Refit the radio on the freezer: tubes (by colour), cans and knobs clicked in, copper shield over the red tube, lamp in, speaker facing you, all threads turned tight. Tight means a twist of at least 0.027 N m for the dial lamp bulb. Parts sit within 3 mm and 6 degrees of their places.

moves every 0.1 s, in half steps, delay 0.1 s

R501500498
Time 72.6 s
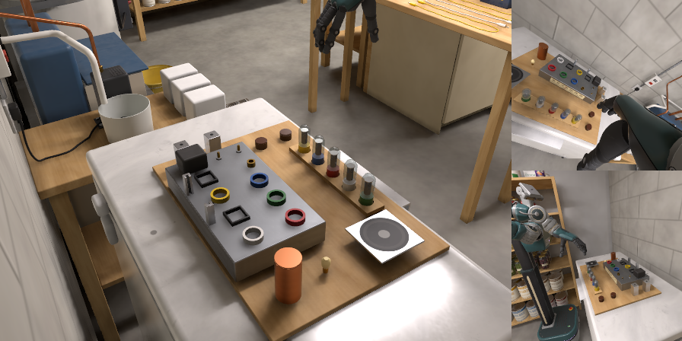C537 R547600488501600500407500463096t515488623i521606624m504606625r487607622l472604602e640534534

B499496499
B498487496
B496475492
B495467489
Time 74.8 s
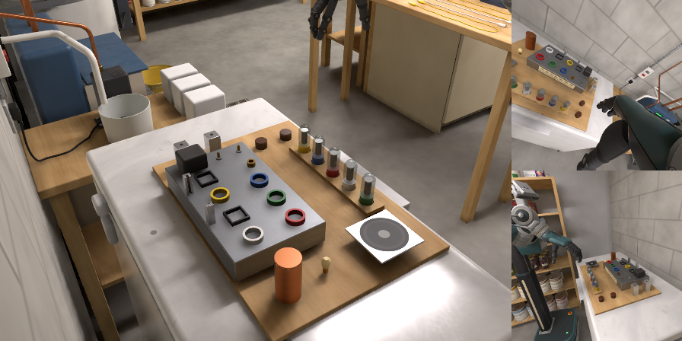C537 R546600507501600500406501467096t515488623i522605624m504606625r487597623l472601604e641534549

Rr505467448l506454454
Rr502493468l504483460
Rl501499481
Rr500500497l500501494
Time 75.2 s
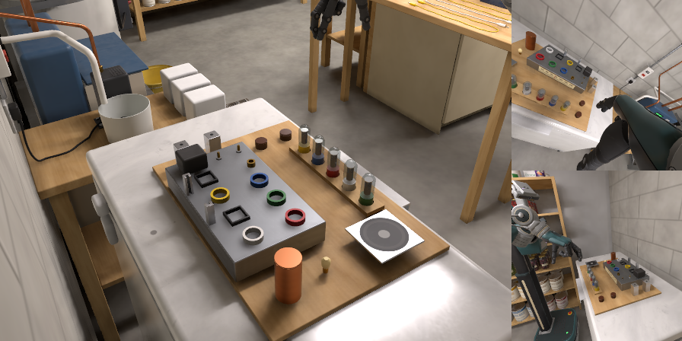C537 R546600507501600500406501467096t515488623i523606624m506606625r490540569l478538567e641534549

R496506492t500504501i500493501m500496500l501500496
R487522481500496500500t500510501i500487501m500490500
R474542464500494500500t500511501i501486501m500488500
R460560449500490500500t500513500i501489500m500488500
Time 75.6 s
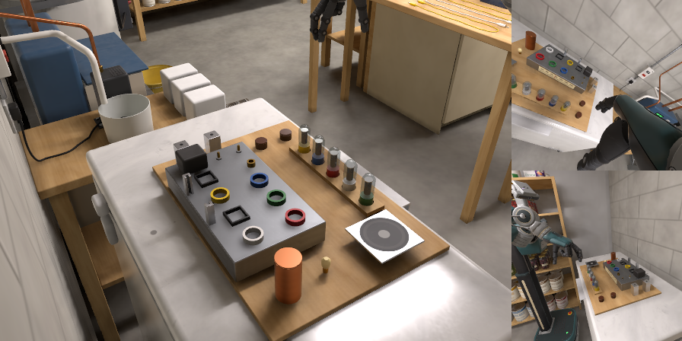C537 R545602506501600500406501466093t515492624i523598625m506602625r490540566l479539560e639534549

R453572440500490500500t500512500i500489500m500488500
R451578437499490502500t500513500i500489500m500488500
R451578437499490502500t500513500i500489500m501488500
R451576437499488502500t500511500i500495500m501488500
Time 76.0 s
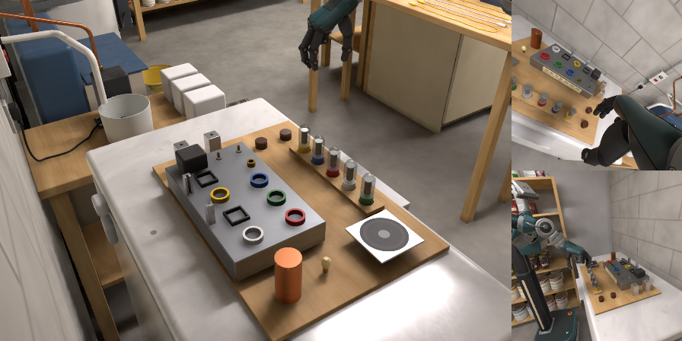C537 R536616495501600500408501460061t515508624i524583626m506586625r490540566l479539560e620538551

R453574440499488502500t500503500i500495500m500495500
R459572446499490502500t500502500m500496500
R468564458499494502500t500501500
R481550475t501520496i499490498m500489497r500501498l500500498
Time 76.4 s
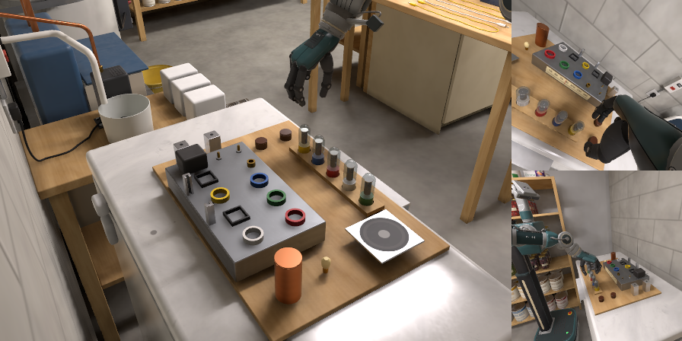C537 R526631484501600500412501452044t515517624i524575626m506576625r490540566l479539560e601560554

R492534487t500502500i500499500m500499500r500501500l500500499
R498514493i500502500
Rr500500501l500500501
hold
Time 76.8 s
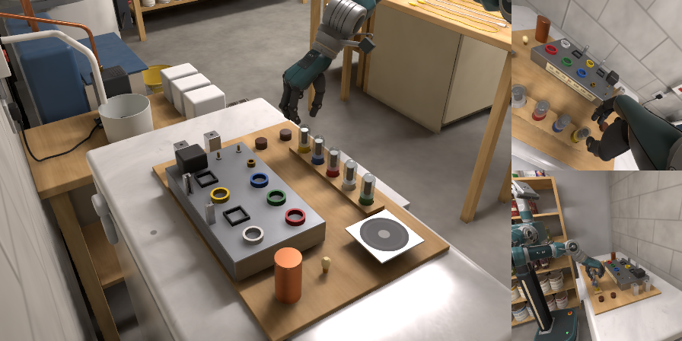C537 R523639481500600500413500451034t515523624i524572625m506572625r490541566l479539559e598580555

Rm500501500
hold
hold
R503498497
R504498495
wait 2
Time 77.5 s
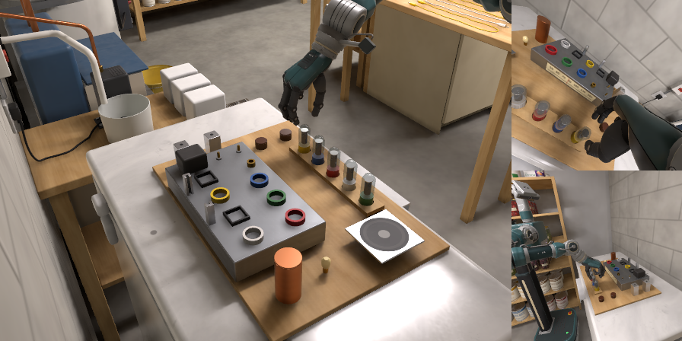C537 R523639480500600500413500451040t515519624i524574625m507574625r490541566l479539560e598580555

hold
R503516497500498500500t500501500
R505534497t500506499i500498499m500497499r500500499l500500499
R504550499t500502500i500498500m500498500r500499500l501500500
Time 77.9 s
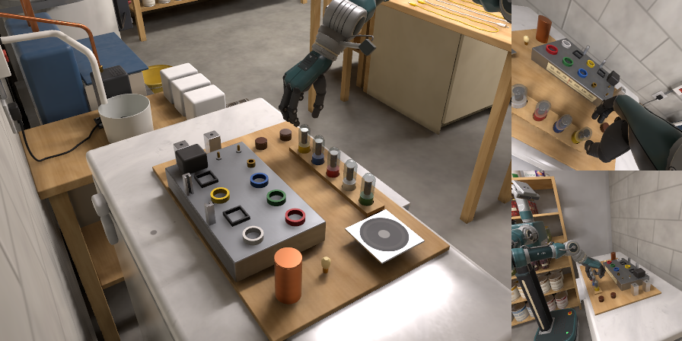C537 R523641480500600500413500451039t515520624i524574625m507574625r490541566l479539560e598581555

R503550499t500503500m500498500
R503544497t500508499i500496500m500496499r500500498l500501498
R501532496t500503500i500497500m500496500r500501500l499500500
R501516498t500503500i500496500m500496500l500500501
